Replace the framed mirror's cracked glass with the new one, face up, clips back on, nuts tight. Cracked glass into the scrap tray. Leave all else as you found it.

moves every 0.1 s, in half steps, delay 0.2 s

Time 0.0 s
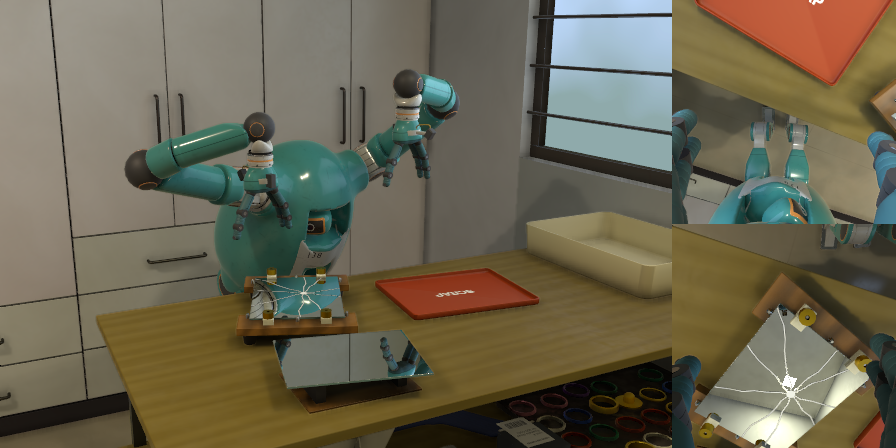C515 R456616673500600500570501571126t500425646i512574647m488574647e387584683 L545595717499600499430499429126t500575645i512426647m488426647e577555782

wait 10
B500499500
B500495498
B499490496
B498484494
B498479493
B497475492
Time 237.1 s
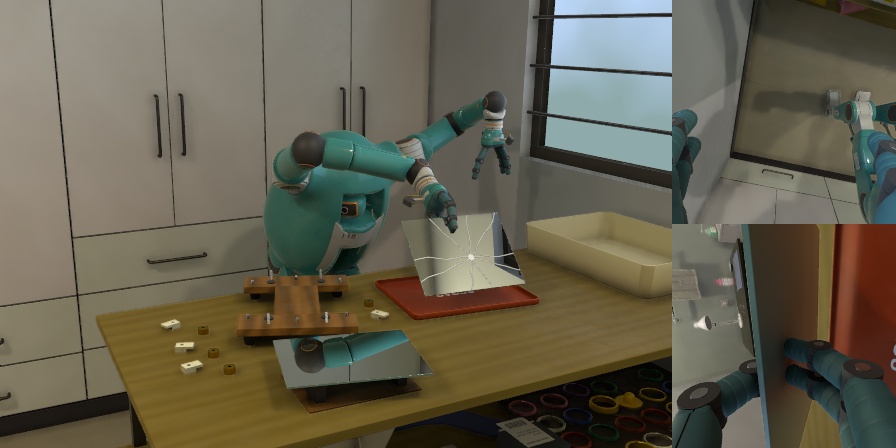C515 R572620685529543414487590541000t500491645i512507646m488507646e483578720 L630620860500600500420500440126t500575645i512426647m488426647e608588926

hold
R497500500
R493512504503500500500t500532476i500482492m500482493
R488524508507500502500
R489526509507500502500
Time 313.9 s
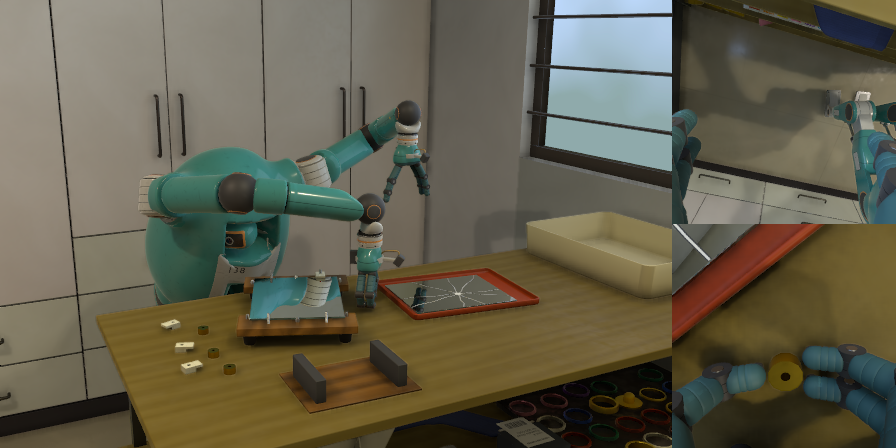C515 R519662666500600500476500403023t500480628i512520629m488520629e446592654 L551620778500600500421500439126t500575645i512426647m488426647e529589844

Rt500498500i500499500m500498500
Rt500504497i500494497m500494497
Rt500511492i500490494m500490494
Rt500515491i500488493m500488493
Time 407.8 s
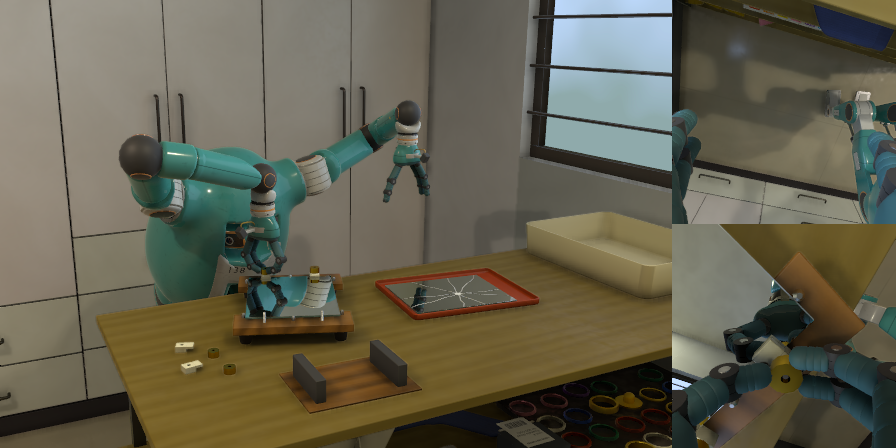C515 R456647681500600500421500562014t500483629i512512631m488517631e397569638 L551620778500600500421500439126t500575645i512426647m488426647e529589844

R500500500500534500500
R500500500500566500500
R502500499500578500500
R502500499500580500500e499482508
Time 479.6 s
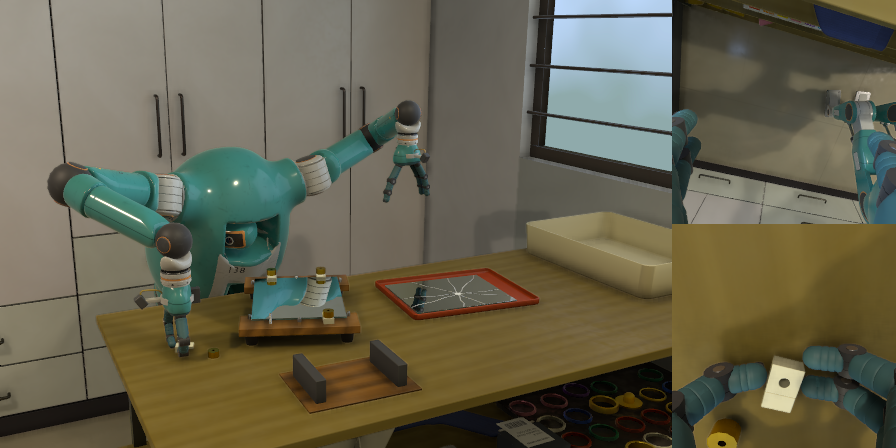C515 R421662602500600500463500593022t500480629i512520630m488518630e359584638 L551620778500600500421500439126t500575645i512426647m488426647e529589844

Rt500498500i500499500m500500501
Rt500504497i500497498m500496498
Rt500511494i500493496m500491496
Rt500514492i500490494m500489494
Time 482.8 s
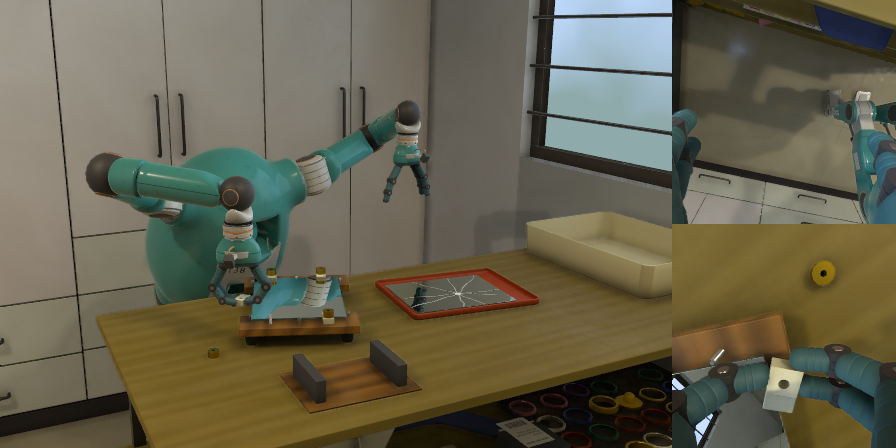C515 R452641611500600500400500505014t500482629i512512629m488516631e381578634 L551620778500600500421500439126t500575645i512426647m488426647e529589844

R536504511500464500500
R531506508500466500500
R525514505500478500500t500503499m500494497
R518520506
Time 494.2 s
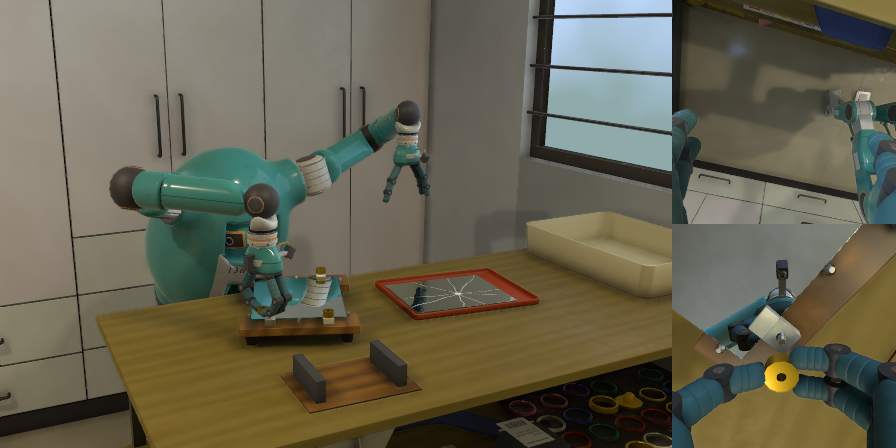C515 R464644607500600500575500434016t500480629i512512631m488513631e393584632 L551620778500600500421500439126t500575645i512426647m488426647e529589844

R517502517
R512504511
R507506505
R501508502
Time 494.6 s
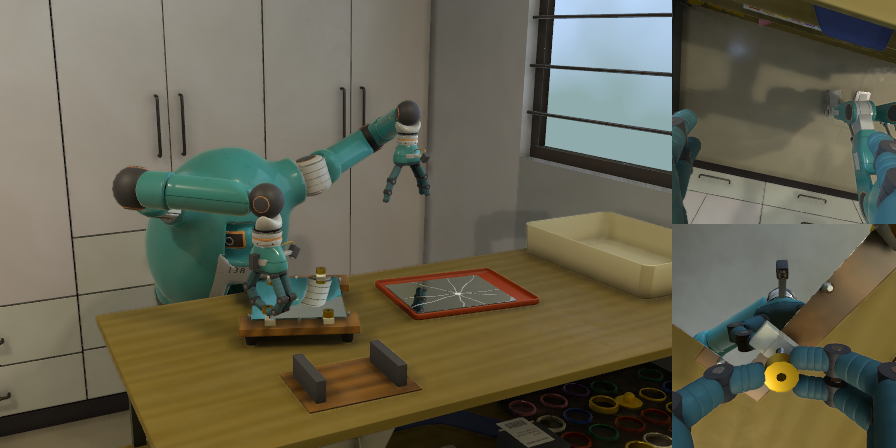C515 R466644609500600500575500434016t500480629i512512631m488513631e395585632 L551620778500600500421500439126t500575645i512426647m488426647e529589844

R500508500
R500508500
hold
hold
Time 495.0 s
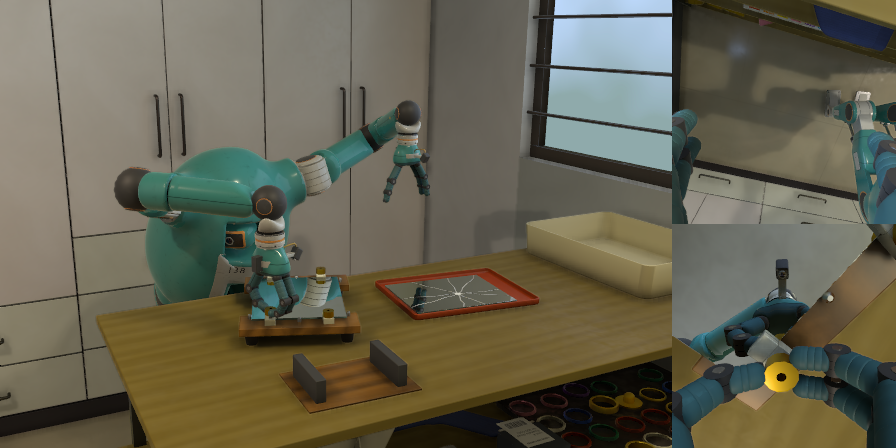C515 R467646610500600500575500434016t500480629i512512631m488513631e395585632 L551620778500600500421500439126t500575645i512426647m488426647e529589844

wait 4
R502498499
hold
hold
R500500500i500498499m500496497
R500504500500508500500t500505498m500495497
R500504500500546500500
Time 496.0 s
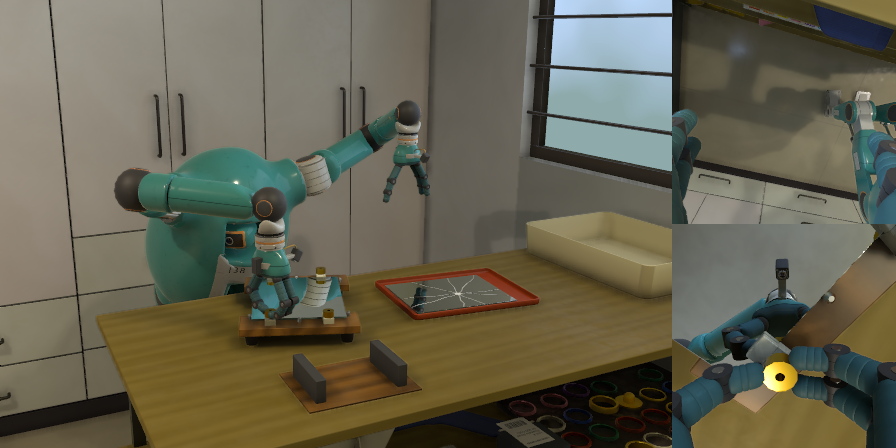C515 R467646610500600500575500434016t500479630i512512630m488512631e395585632 L551620778500600500421500439126t500575645i512426647m488426647e529589844

R499502498502588499500
R500502500502608499500i500497499e503490503
R498502501500610500500
R498502501500612500500t500506498
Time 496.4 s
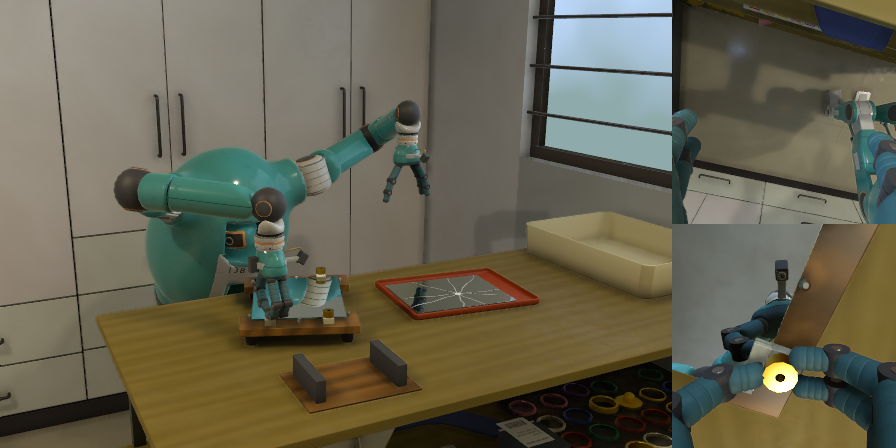C515 R467646610500600500541500409016t500479630i512512630m488513631e395585632 L551620778500600500421500439126t500575645i512426647m488426647e529589844

R500502503502612499500m500494497e501486504
R500502503500614497500t500505498
R501502504499612498500
R503502503500612500500
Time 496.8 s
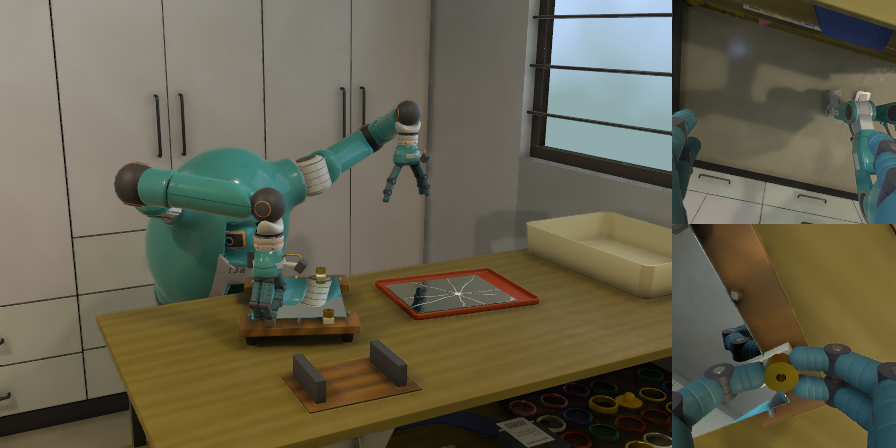C515 R467646610500600500460500408016t500480630i512512630m488513631e396583632 L551620778500600500421500439126t500575645i512426647m488426647e529589843

R503502503502612499500
R503502503500612497500e504486505
R504502505500612497500
R505502503502612499500
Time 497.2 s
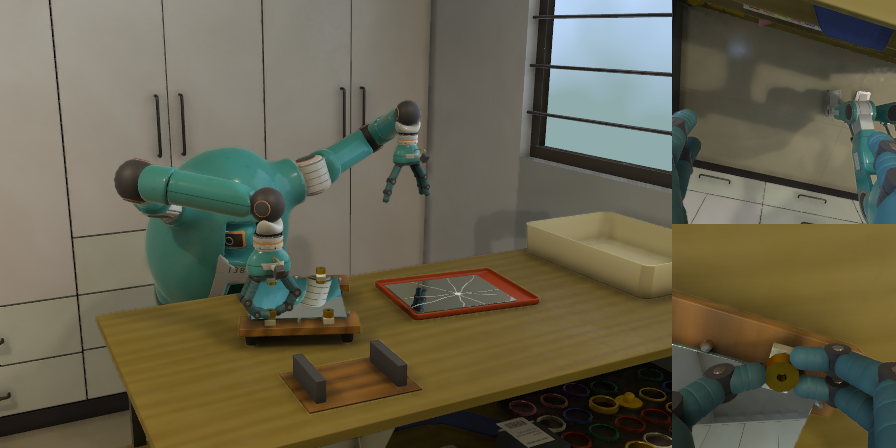C515 R466646610500600500405500468016t500480630i512512631m488514631e396581633 L551620778500600500421500439126t500575645i512426647m488426647e529589843

R505502503502610499500
R507502502499612498500e508486506
R507502502499612498500
R508502501500610497500
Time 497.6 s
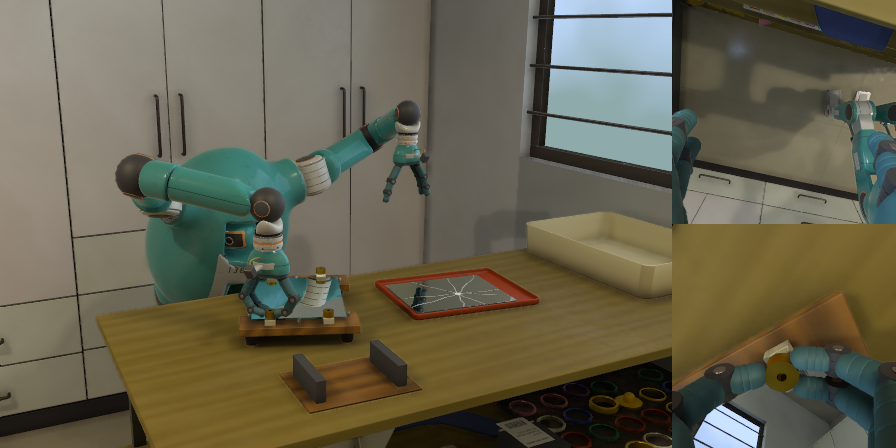C515 R466647610500600500412499548016t500480630i512513631m488514631e396578634 L551620778500600500421500439126t500575645i512426647m488426647e529589844

R508502501500612497500e509484508
R507502499499612498500
R509502498499614498500
R509502498499612498500
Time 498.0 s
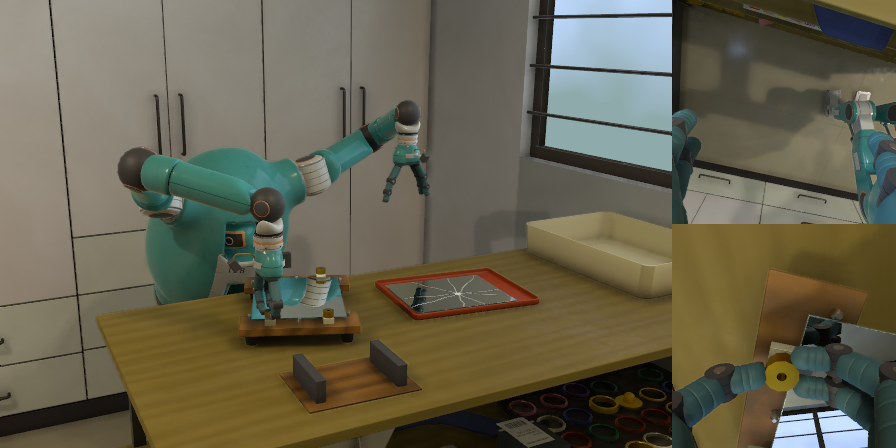C515 R466647611500600500476500597016t500480630i512513631m488513631e397575635 L551620778500600500421500439126t500575645i512426647m488426647e529589844

R507500496499612498500
R506500495499612498500e509482511
R506500495497612497500e512480511
R505500496499612498500e507492505
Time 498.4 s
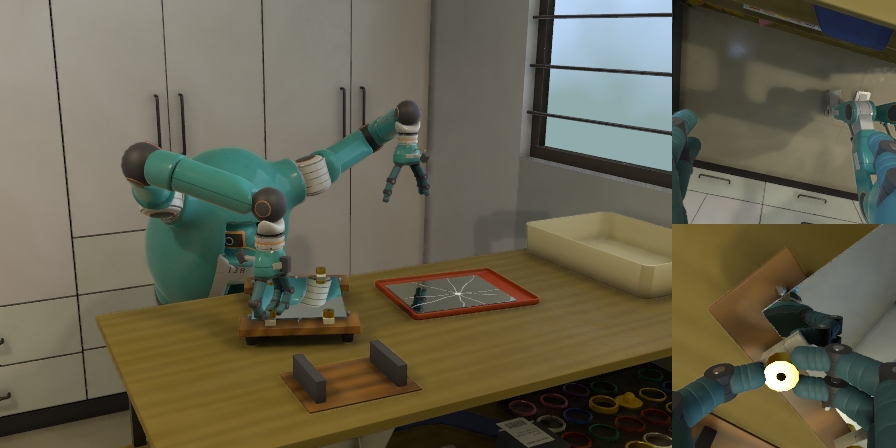C515 R467647611499600500556500583016t500480630i512513631m488513631e399573637 L551620778500600500421500439126t500575645i512426647m488426647e529589844

R503500495500606497500t500504498i500497499m500496498
R503500495500566497500t500502499i500499499m500499499
R502500496499524498500t500499500i500501500m500501500
Rt500498500i500503500m500503500
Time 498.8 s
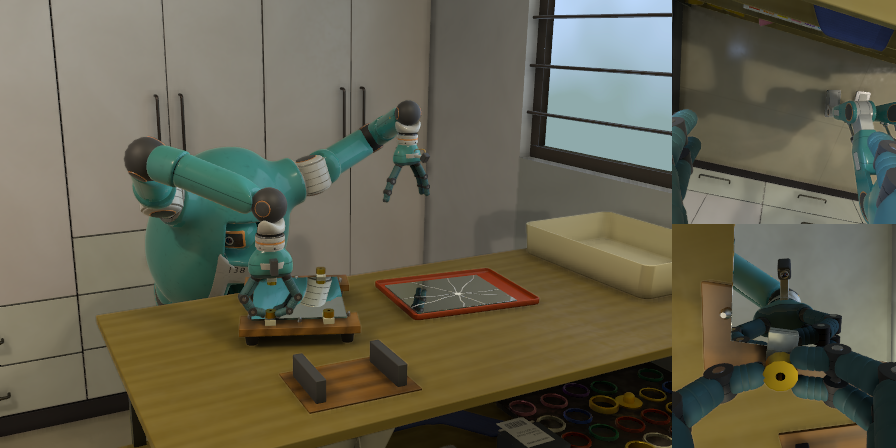C515 R467647611500600500598500521016t500479630i512512631m488512631e400570638 L551620778500600500421500439126t500575645i512426647m488426647e529589844

Rt500497500i500504500m500504500
Rt500496500i500505500m500505500
Rt500495500i500508500m500508500
Rt500499500
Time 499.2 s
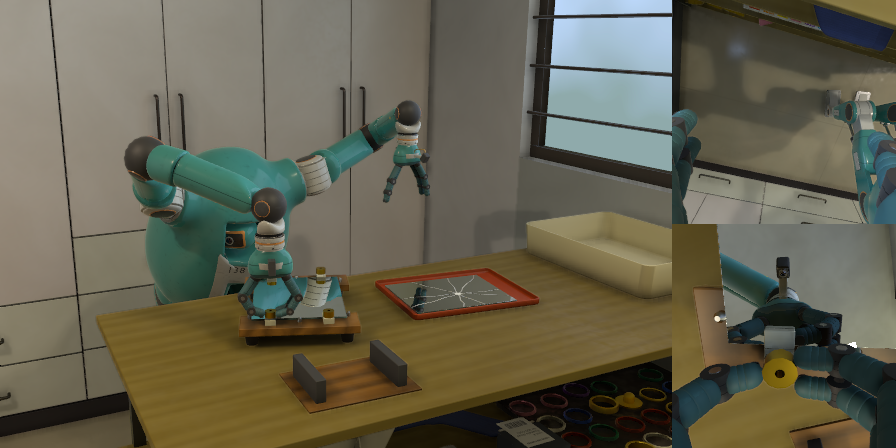C515 R467647610500600500599500516022t500477630i512515631m488515631e400570638 L551620778500600500421500439126t500575645i512426647m488426647e529589844

Rt500501500
hold
Rt500502500
hold
hold
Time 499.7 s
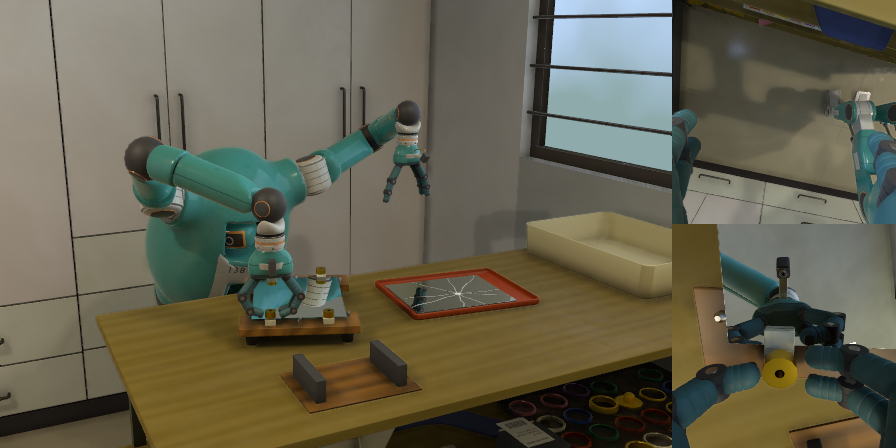C515 R467647610500600500599500517030t500476630i512523631m488522631e400570638 L551620778500600500421500439126t500575645i512426647m488426647e529589844

hold
R498500504
R495500507
hold
R498500501
hold
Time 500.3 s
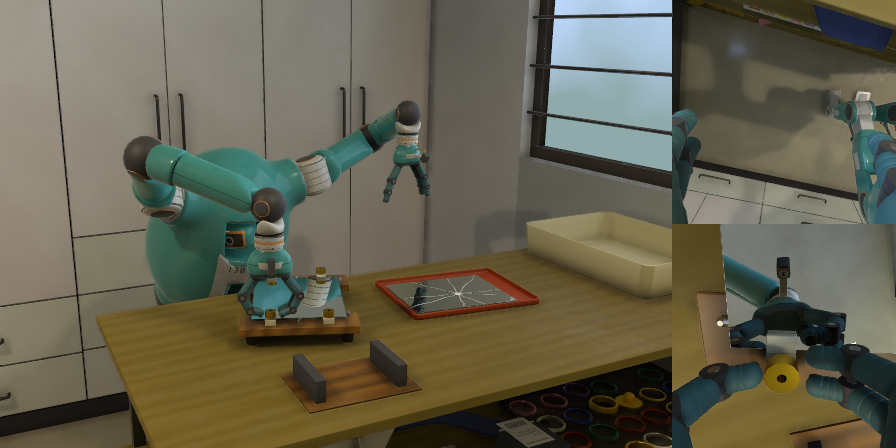C515 R467647611500600500599500517029t500476630i512523631m488523631e400570638 L551620778500600500421500439126t500575645i512426647m488426647e529589844

hold
R500500500501454502500
R500500500500408503500
R500500500500390503500
R500500500498390501500
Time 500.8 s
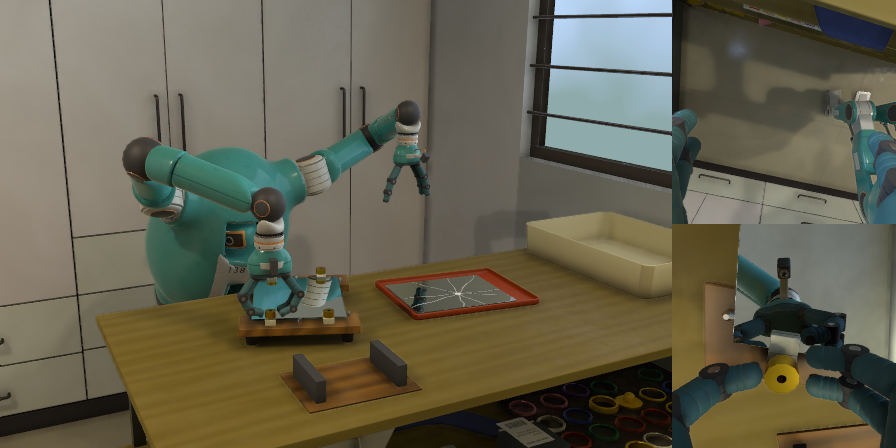C515 R467647611500600500592500539029t500476630i512523631m488523631e399570638 L551620778500600500421500439126t500575645i512426647m488426647e529589844

R500500500500390500500
R498500501501388502500
R498500501500388503500
R500500500498388501500e497506497
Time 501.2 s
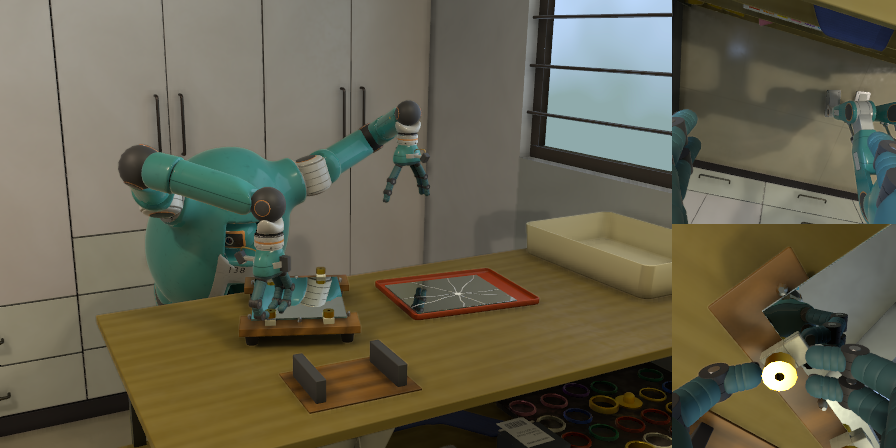C515 R467647611500600500535500594029t500476630i512523631m488523631e397574636 L551620778500600500421500439126t500575645i512426647m488426647e529589844

R500500500498388501500
R500500500500388503500
R500500500500388503500
R500500500501388502500
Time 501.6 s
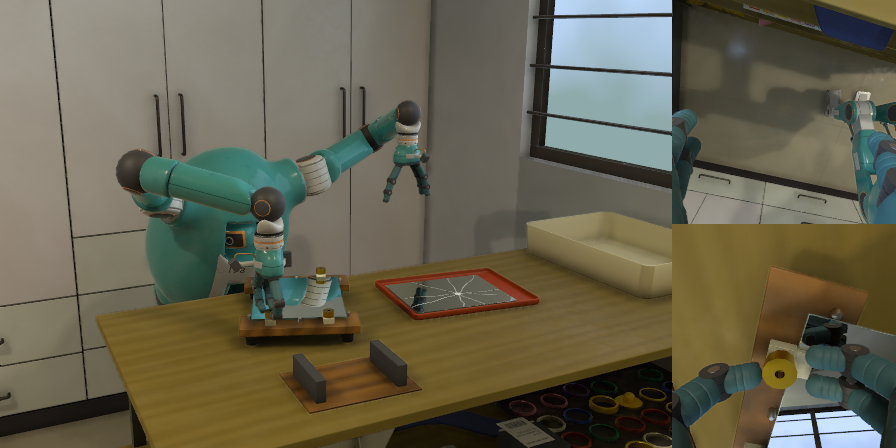C515 R467647611500600499454501589029t500476630i512523631m488523631e396576635 L551620778500600500421500439126t500575645i512426647m488426647e529589844

R500500500501388502500
R500500500500388500500e497506497
R500500500500388500500
R498498501498388501500
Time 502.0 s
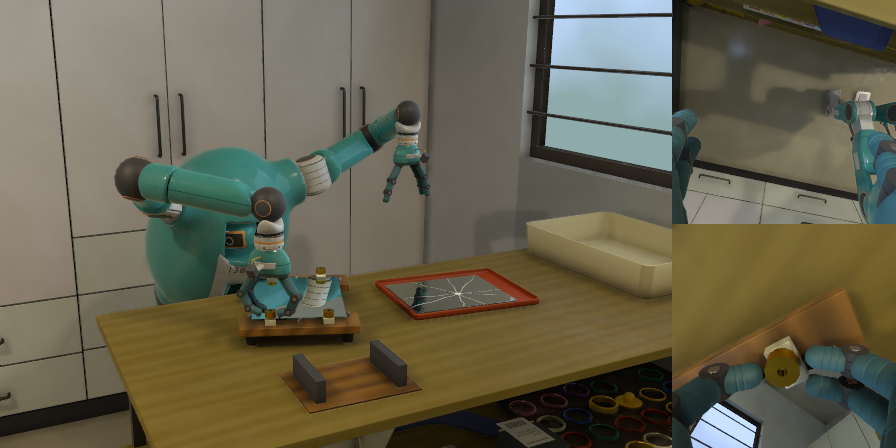C515 R467647611500600500403500526029t500476630i512523631m488523631e396580633 L551620778500600500421500439126t500575645i512426647m488426647e529589844

R498500501500386503500
R500500500501388502500
R500500500500388500500e499504498
R500500500498388501500
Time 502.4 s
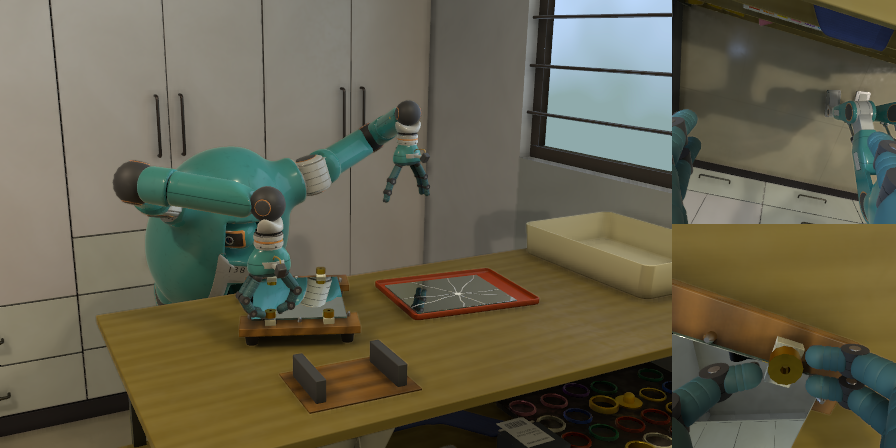C515 R466646611500600500416500446029t500476630i512523631m488523631e395582633 L551620778500600500421500439126t500575645i512426647m488426647e529589844

R501498502498386501500
R501500502501388502500
R500500500501390502500
R500500500500390500500t500504500i500496500m500496500
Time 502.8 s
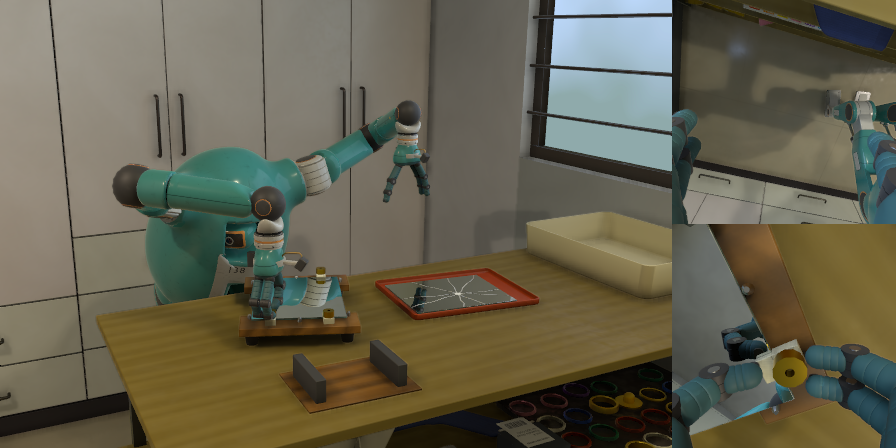C515 R467646611500600500484500401029t500476630i512523631m488523631e395583632 L551620778500600500421500439126t500575645i512426647m488426647e529589844

R500500500498388501500t500505500i500495500m500495500e497502500
R500500500500396503500i500495500m500495500
R501500502501434502500t500503500i500495500m500499500
R500500500500474500500t500503500i500495500m500501500
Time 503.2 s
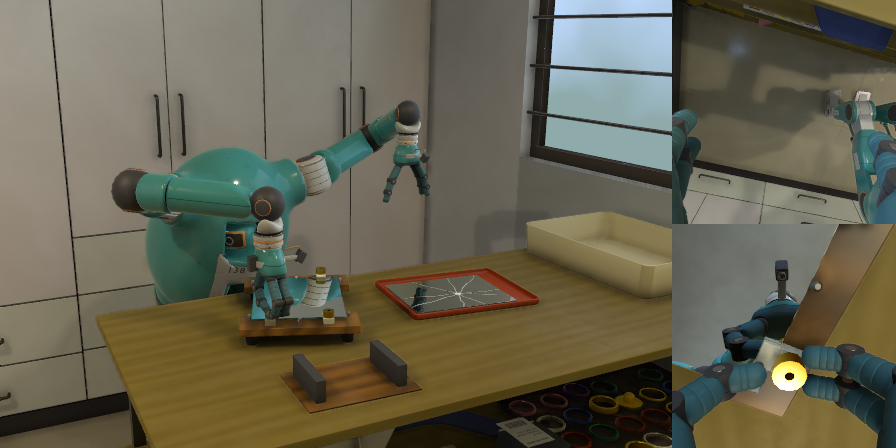C515 R466646611500600500560500420022t500480630i512519631m488519631e394586631 L551620778500600500421500439126t500575645i512426647m488426647e529589844

hold
Rt500503500
R500500500500508500500t500502497i500497498m500496498
R500500500500548500500t500504496i500495497m500493497
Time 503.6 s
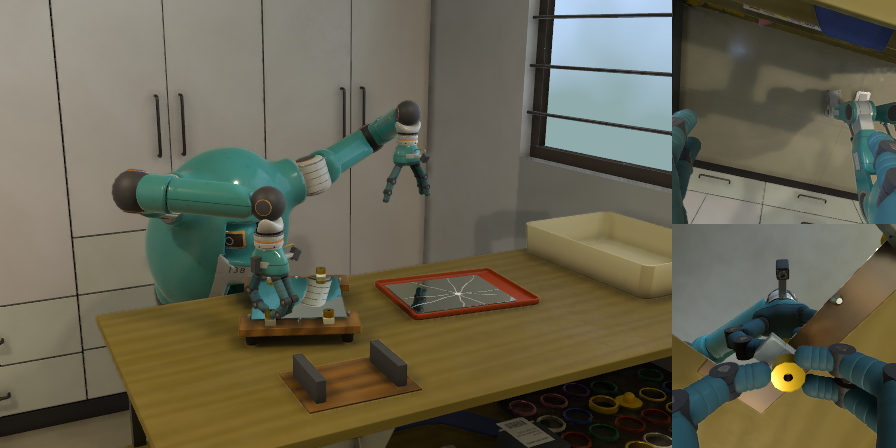C515 R466646611500600500575500434018t500483630i512515631m488520631e394586631 L551620778500600500421500439126t500575645i512426647m488426647e529589844

R500500500502588499500
R498500501502608499500t500504497i500495497m500493497e500490503
R497500500500612500500t500505497i500494497
R496498501500614500500t500506496i500493496m500492496
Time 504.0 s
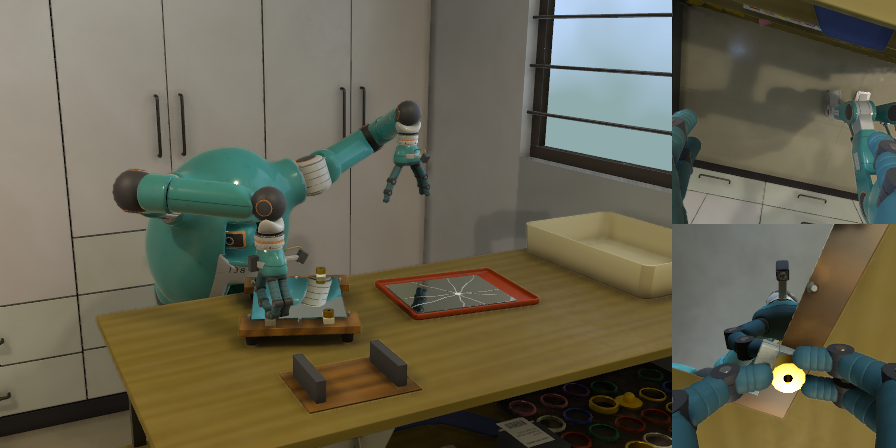C515 R467646611500600500541500409015t500484628i512514630m488519630e395586631 L551620778500600500421500439126t500575645i512426647m488426647e529589844

R496498501499614498500t500507496i500492496m500491496e497490503
R497498503500614497500t500508496m500490496
R497498503502614499500i500491495e498488504
R497498505502612499500
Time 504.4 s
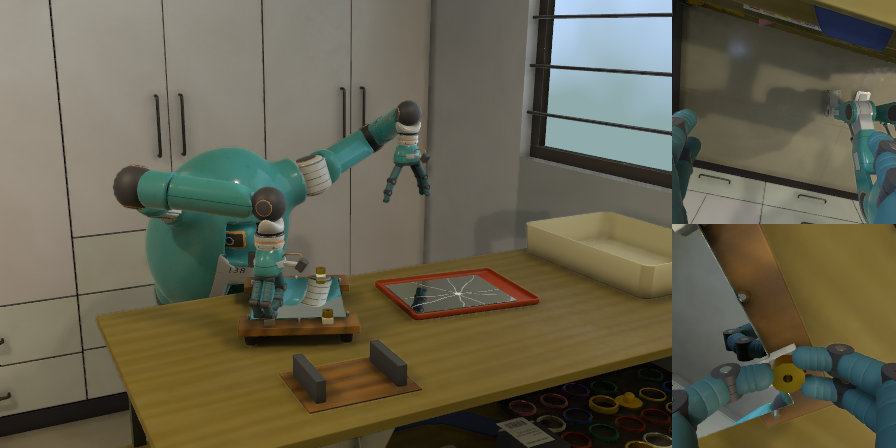C515 R467646611500600500460500408015t500484628i512514630m488519630e395584632 L551620778500600500421500439126t500575645i512426647m488426647e529589844

R497498505500614500500t500507496i500492495
R500498506500614497500e501484504
R500498506500614497500
R501498507500612497500t500506497m500491496
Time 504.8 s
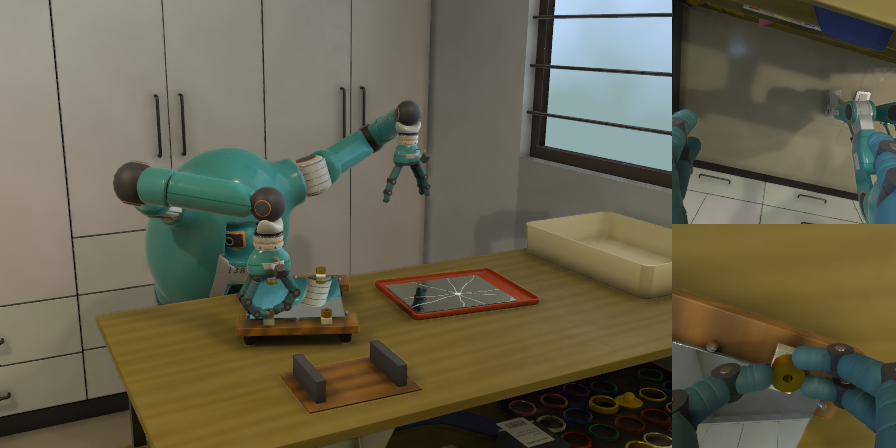C515 R466646610500600500405500467015t500484628i512514630m488518630e395582633 L551620778500600500421500439126t500575645i512426647m488426647e529589843

R504498507502614499500i500493496
R504498507500612497500m500492496e505484506
R507498508500612497500e507482508
R507498508500612497500e508484506
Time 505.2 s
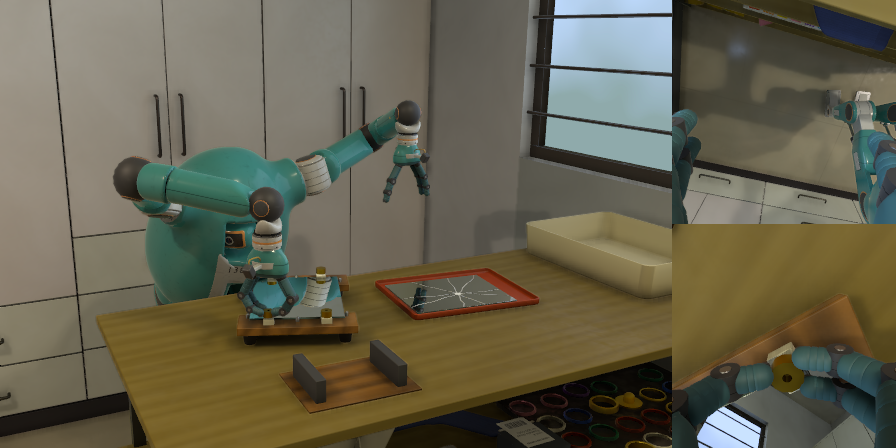C515 R466646610500600500412500548015t500484628i512514630m488518630e395580633 L551620778500600500421500439126t500575645i512426647m488426647e529589844

R507498508500612497500
R505498506499612498500
R507498505499612498500
R508498503500614497500e511480509
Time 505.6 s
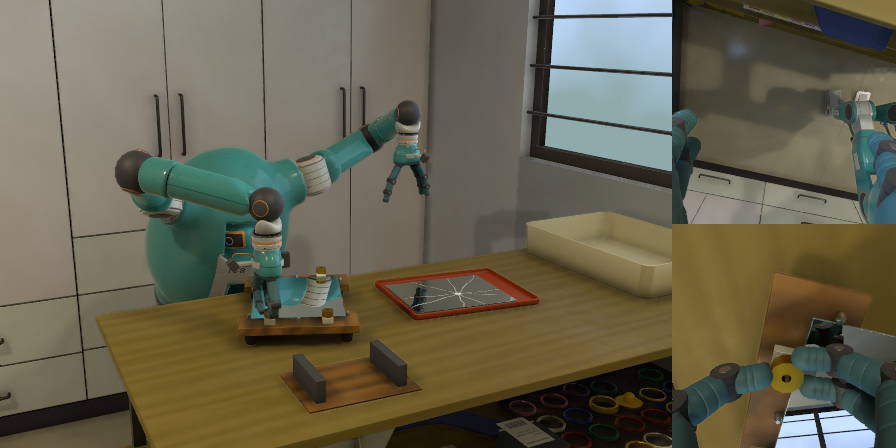C515 R465647611500600500476500597015t500484629i512513630m488518630e396576635 L551620778500600500421500439126t500575645i512426647m488426647e529589844

R508498503500612497500e511480509
R506496500499612498500
R506496500499614498500
R504496499500614497500
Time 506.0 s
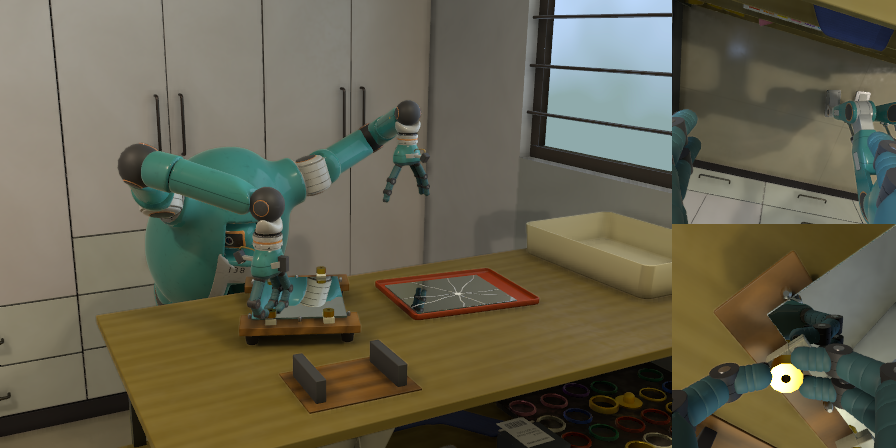C515 R466647611499600500555500584015t500483629i512513630m488518630e397573636 L551620778500600500421500439126t500575645i512426647m488426647e529589844

R503496497500606497500t500505497i500495497m500494497
R503496497499566498500t500502499i500498499m500498499
Rt500499500i500501500m500501500
Rt500498500i500502500m500502500
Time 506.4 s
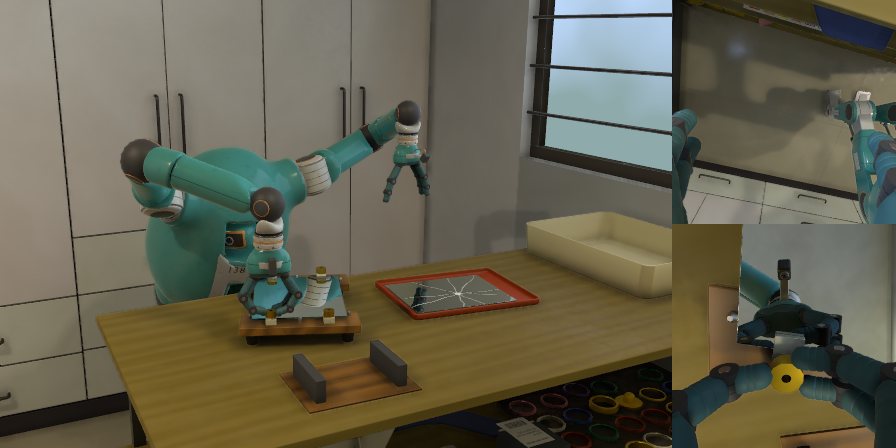C515 R466647612500600501598500522015t500483629i512513630m488518630e398571637 L551620778500600500421500439126t500575645i512426647m488426647e529589844

R502498496500502500500t500497500i500504500m500504500
Rt500496501i500505500m500505500
R500500497500500500500t500495500i500508500m500503500
R500500500
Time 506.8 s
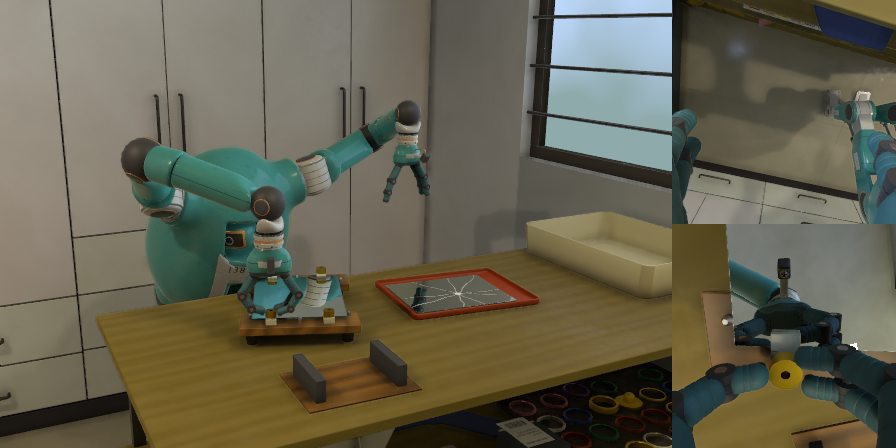C515 R466646611500600500599500516021t500480629i512516630m488520630e399570637 L551620778500600500421500439126t500575645i512426647m488426647e529589844

Rt500498500i500504500
hold
hold
hold
R500500500500454500500e500500500
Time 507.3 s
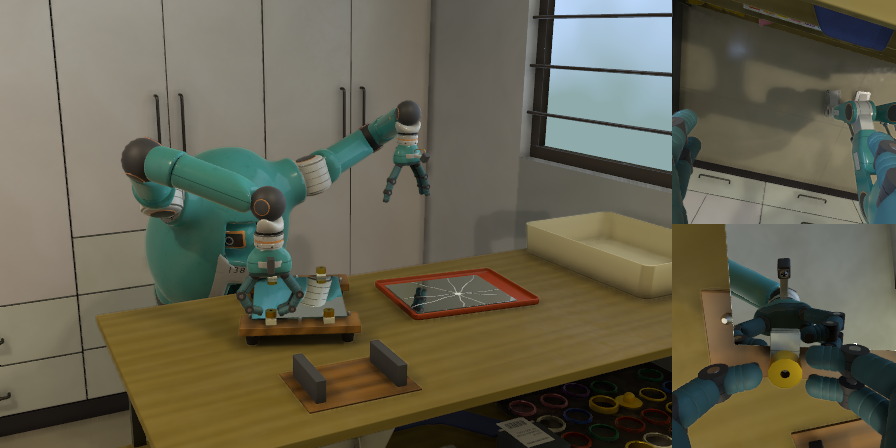C515 R467646611500600500599500517029t500476629i512523631m488522630e399571637 L551620778500600500421500439126t500575645i512426647m488426647e529589844

R500500500498408501500
R500500500500390503500
R498502501501388502500
R500502500500388500500
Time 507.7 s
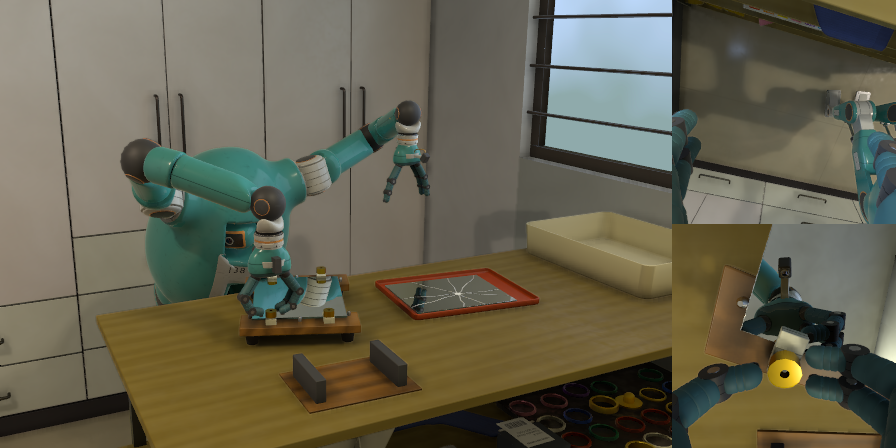C515 R466646611500600500582500557029t500476629i512523631m488522630e398571637 L551620778500600500421500439126t500575645i512426647m488426647e529589844

R500500500498388501500
R500500500500388503500e499510496
R501500502501388502500
R501500502501388502500
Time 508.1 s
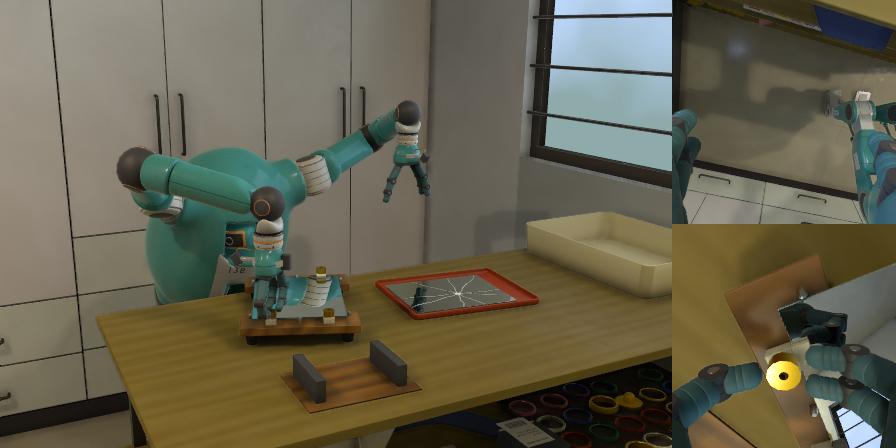C515 R466646611500600500514500599029t500476629i512523631m488522630e397575635 L551620778500600500421500439126t500575645i512426647m488426647e529589844

R500500500498390501500
R500500500498388501500
R500500500501388502500e497508497
R500500500501388502500
